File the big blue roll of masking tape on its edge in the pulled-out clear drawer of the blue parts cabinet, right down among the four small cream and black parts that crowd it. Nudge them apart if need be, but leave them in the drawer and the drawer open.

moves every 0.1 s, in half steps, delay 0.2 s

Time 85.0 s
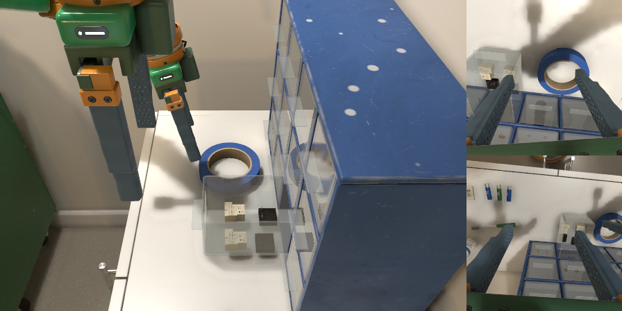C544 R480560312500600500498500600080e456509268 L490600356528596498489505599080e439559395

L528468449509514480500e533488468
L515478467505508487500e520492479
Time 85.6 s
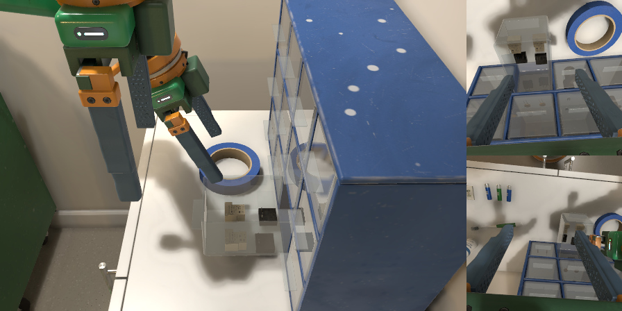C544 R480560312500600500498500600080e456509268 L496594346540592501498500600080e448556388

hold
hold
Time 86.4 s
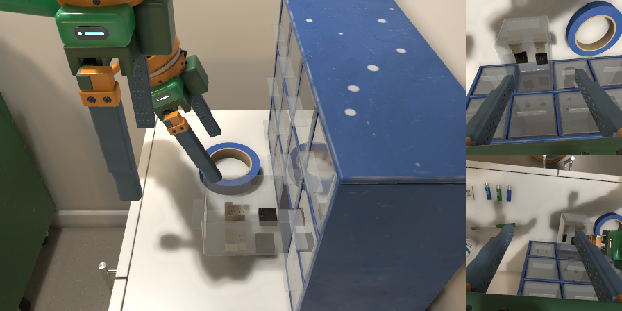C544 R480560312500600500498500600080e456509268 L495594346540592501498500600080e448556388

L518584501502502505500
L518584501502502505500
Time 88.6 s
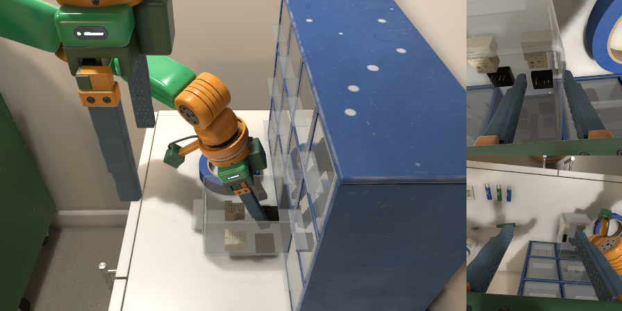C544 R480560312500600500498500600080e456509268 L515626346538593500500500600046e449565376

L469414503502500496500
L462404507500500496500
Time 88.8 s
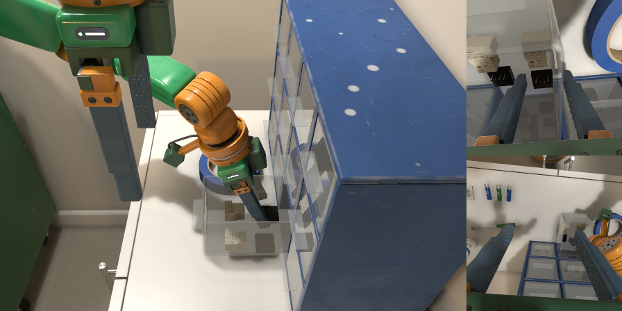C544 R480560312499600500498500600080e456509268 L513622346538592500500500600046e449564379

L460412515500506488500
L463432523497512480500
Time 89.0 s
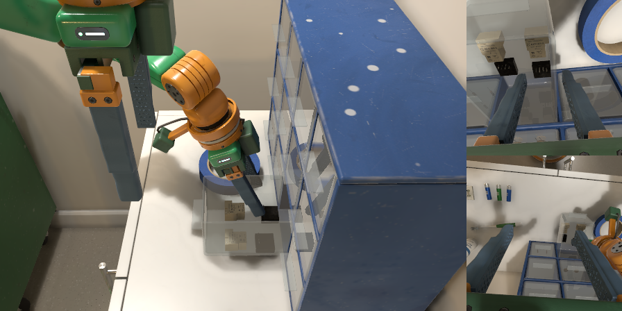C544 R480560312499600500498500600080e456509268 L510613347540592500499500600046e448561383

L469462531496516473500
L474488536496520470500
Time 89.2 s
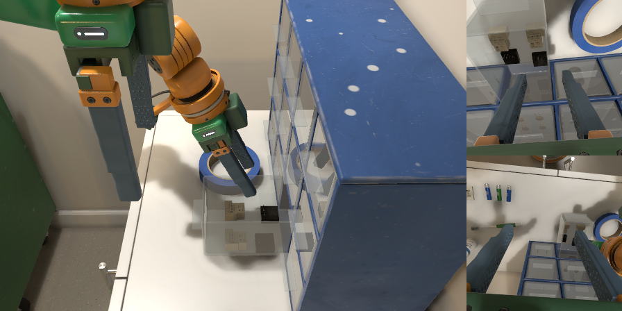C544 R480560312499600500498500600080e456509268 L506604349545589499502500600046e444559390

L475500537497522469500
L476504535497522469500
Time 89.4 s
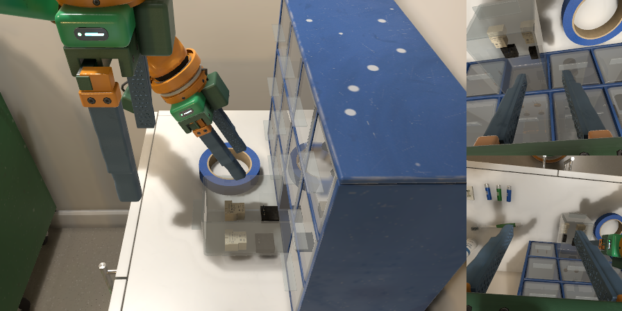C544 R480560312499600500498500600080e456509268 L503601353554584494508502600046e437559398

L476518532498522467500
L478536529497522469500
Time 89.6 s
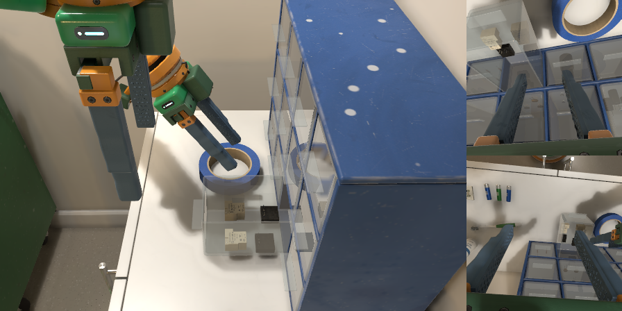C544 R480560312499600500498500600080e456509268 L501602357562577488517502599046e427557404

L480566521497518476500
L485586515499512486500
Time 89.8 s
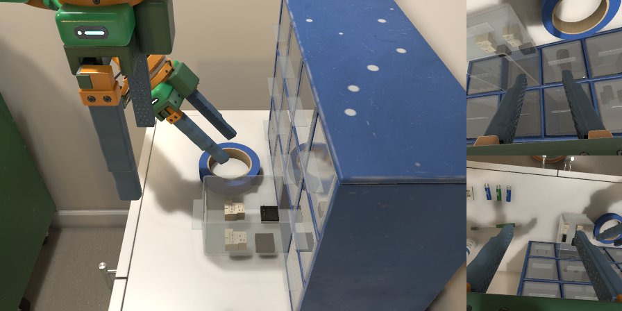C544 R480560312499600500498500600080e456509268 L499604360570569482524501597046e419555408

L491562504501506494500
R499500497 L494522499501502498500
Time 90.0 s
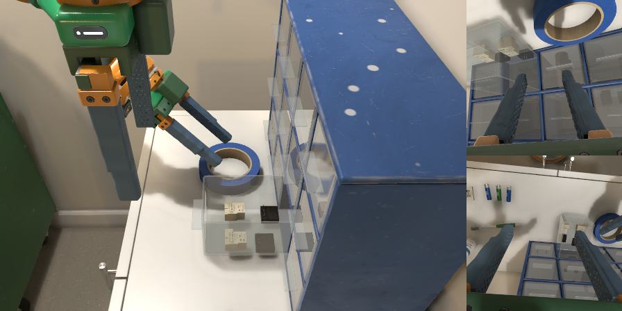C544 R480560312500600500498500600080e456510268 L497612363574563477530500595046e416557408

hold
L496498498
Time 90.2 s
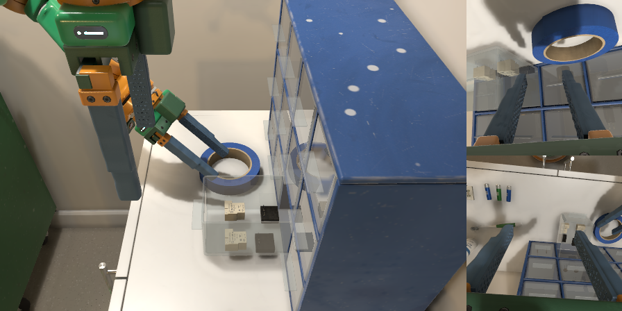C544 R480560312499600500498500600080e456510268 L497618363575562475532500595046e415559407

L499502497
L507520495
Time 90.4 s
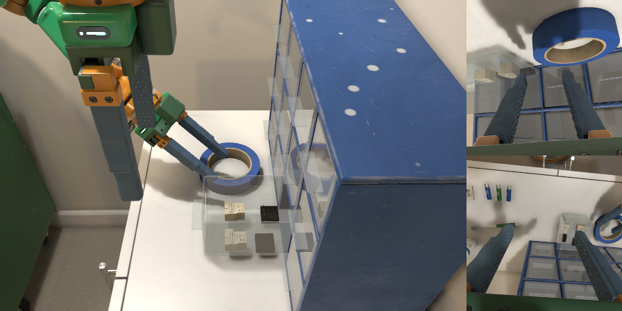C544 R480560312499600500498500600080e456509268 L496617363575562475531500595046e415559407

L515538492
L514544492
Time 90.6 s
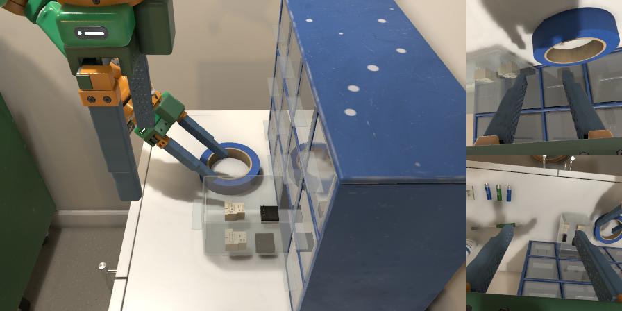C544 R480560312500600500498500600080e456509268 L497618363575562475531500595046e416560406

L508538493
L502530496
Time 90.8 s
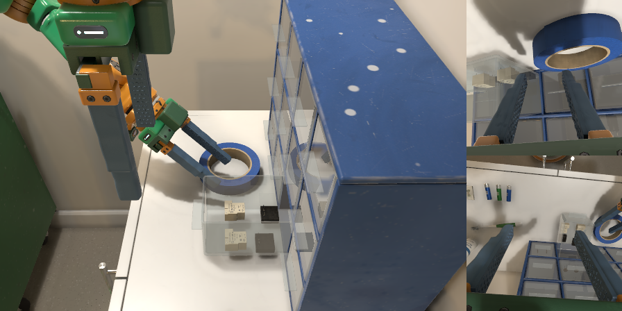C544 R480560312500600500498500600080e456509268 L499623362575562475532500595046e417564404

L498522499
L498510499
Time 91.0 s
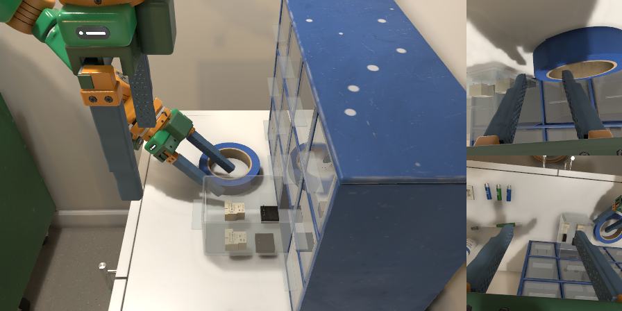C544 R480560312500600500498500600080e456509268 L500627362575562475532500595046e417567402

L499502497
L498500499
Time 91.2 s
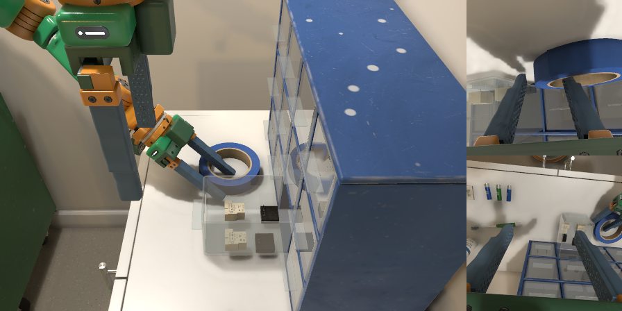C544 R480560312500600500498500600080e456509268 L500629362575562475532500595046e417568402

hold
hold
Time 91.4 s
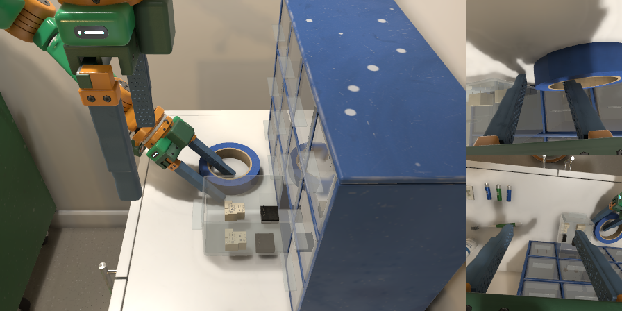C544 R480560312500600500498500600080e456509268 L500629362575562475531500595046e417568402

hold
L498498499500502500460
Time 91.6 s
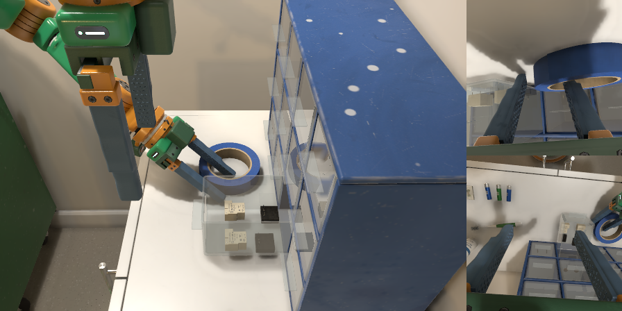C544 R480560312500600500498500600080e456509268 L500629362575562475531500595046e417568402

L498498499500502500460
L498500499500500500469
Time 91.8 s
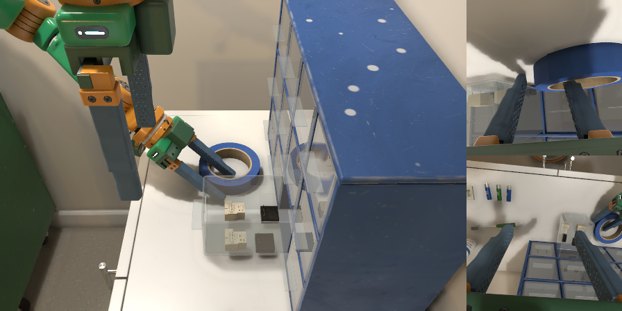C544 R480560312500600500498500600080e456509268 L500629362575562475532500595031e417567402

L497500496
hold
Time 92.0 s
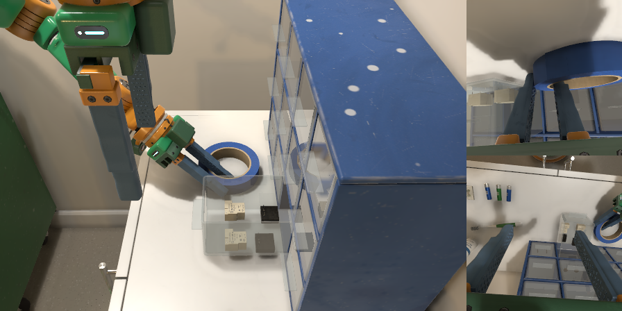C544 R480560312500600500498500600080e456509268 L500629362575562475532500595021e417567402

hold
L498490499498500499500
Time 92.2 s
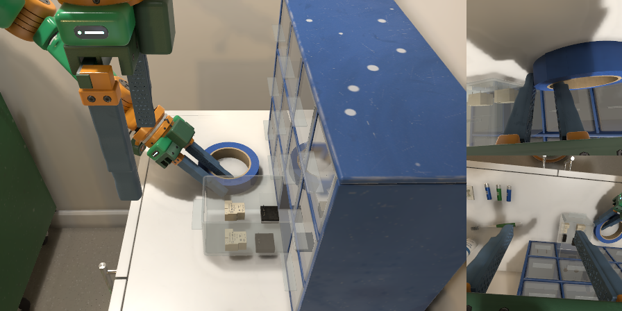C544 R480560312500600500498500600080e456509268 L500629362575562475532500595021e417567402

L499474497496500500500
L500446496489498503500
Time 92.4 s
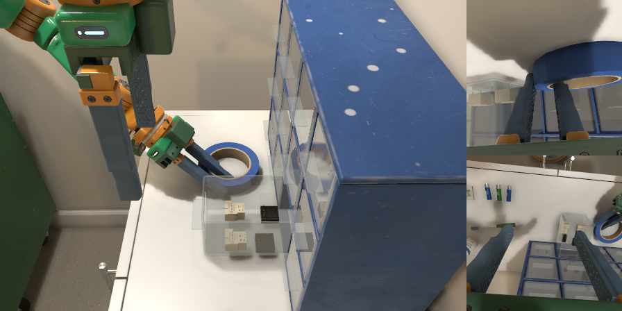C544 R480560312500600500498500600080e456510268 L500628362575562474532501595021e417567402

L498420495484496505500
L496400491477494505500
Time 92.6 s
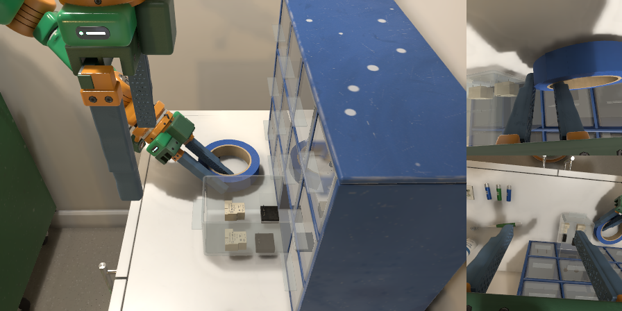C544 R480560312499600500498500600080e456509268 L500624362574562473531504595021e418564404

L493390487472492505500
L495390477467490507500
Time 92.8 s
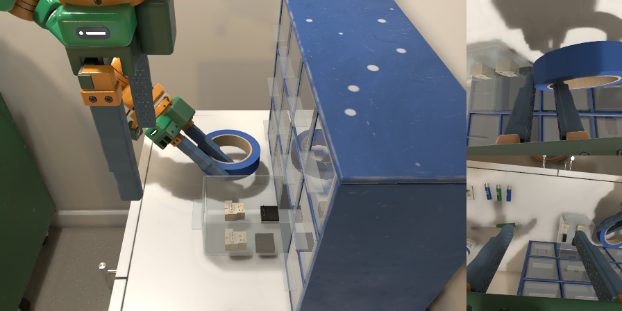C544 R480560312499600500498500600080e456509268 L500614361573561470529512595021e417557408

L497398460464490508500
L501416439464490508500
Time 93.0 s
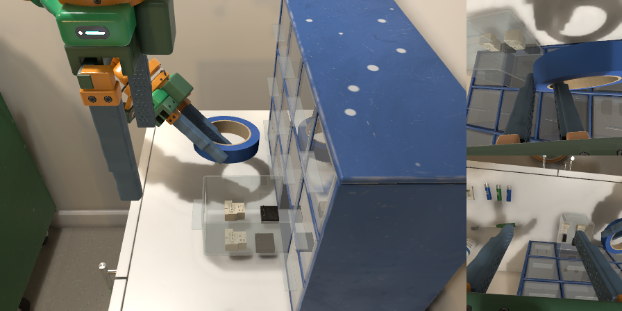C544 R480560312499600500498500600080e456509268 L499602359572560466525524594021e417551410

L505438416464490508500e532518488
L509454400461490509500e546540475
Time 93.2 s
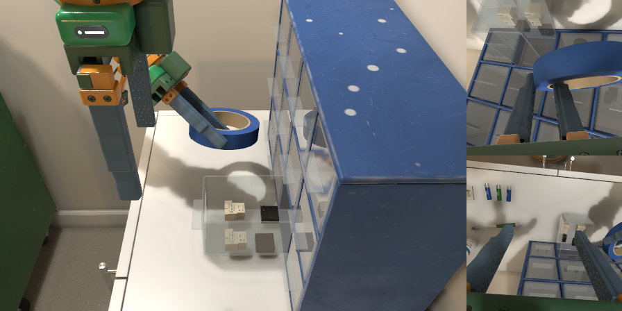C544 R480560312500600500498500600080e456509268 L499593354571558461520536591021e418549410

L510464398463490509500e550548466
L508474418464490508500
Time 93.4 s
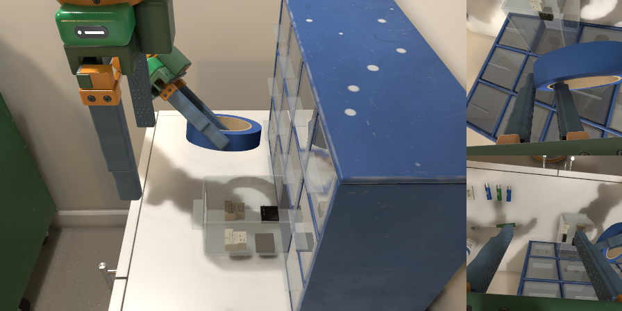C544 R480560312500600500498500600080e456509268 L500588344571555457515549586021e422553408

L506482451464490508500
L503490481464492508500
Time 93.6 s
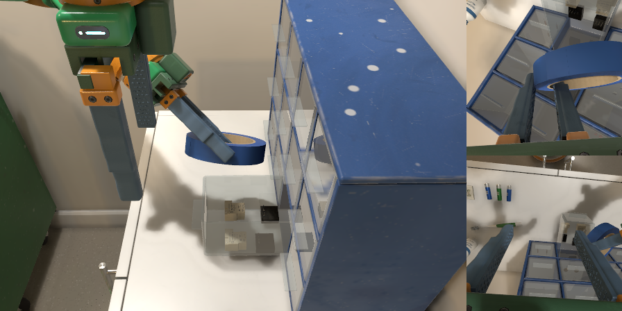C544 R480560312500600500498500600080e456509268 L501585335571552452509560579021e427558404

L503492495463490509500
L504494502465490510500
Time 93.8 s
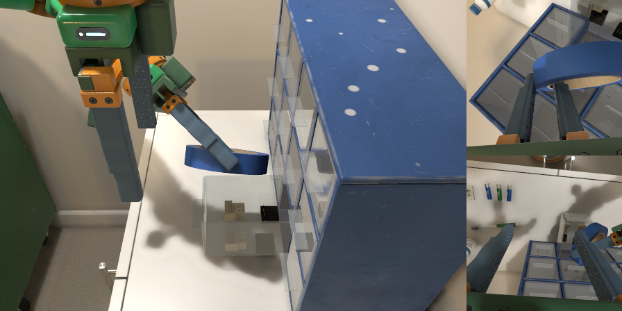C544 R480560312500600500498500600080e456509268 L502584332571548448505570571021e427559403

L504496505466490509500
L504496505466490509500
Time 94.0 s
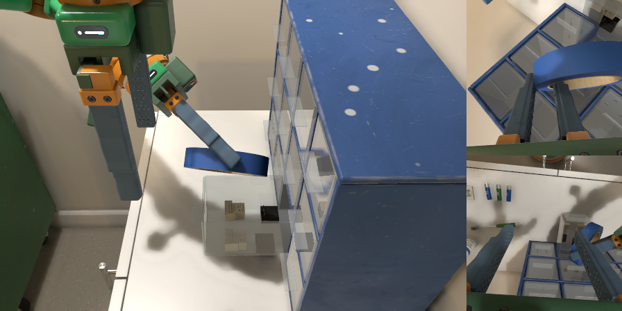C544 R480560313500600500498500600080e456509268 L502584333571544445499579561021e425560404

L503496506466488509500
L502496508465488510500
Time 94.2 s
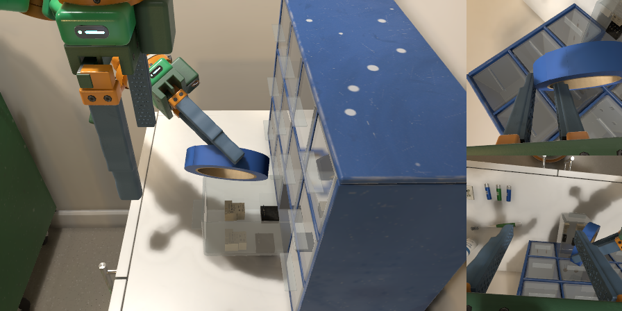C544 R480560312500600500498500600080e456509268 L503583333572539442494586550021e423561404

L502496508465490510500
L504496509466490509500
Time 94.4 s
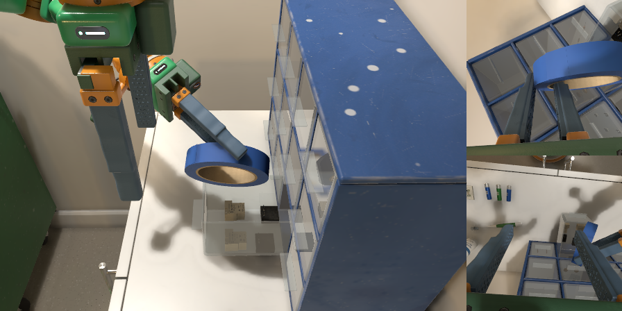C544 R480560312499600500498500600080e456509268 L504583334573534440489592538021e421562404

L504496509466488509500
L502498508465488510500
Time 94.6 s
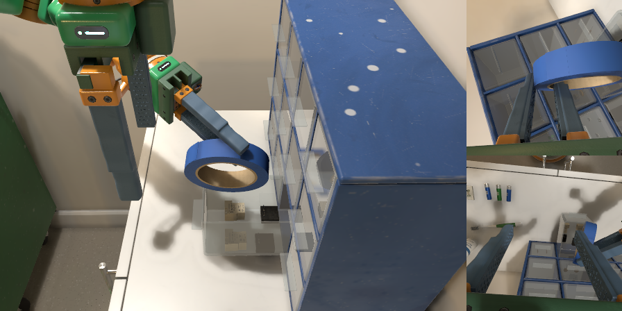C544 R480560312500600500498500600080e456509268 L505583336574527439483596523021e420562404

L502498508465490510500
L501496507474492506500
